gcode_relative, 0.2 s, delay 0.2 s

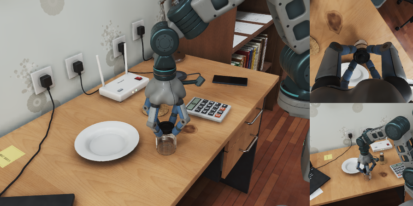R 516 258 91, 0 0 -100, 0 100 0, 45, tips 0 -32 156, 33 0 157, 0 32 157, -30 0 156. Camera 111 834 588, 52 -68 -51, -80 -59 -3

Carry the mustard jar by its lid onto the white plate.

G91 G1 X0.3 Y0.0 Z8.5 A0.0 B0.0 C0.0 S29.6
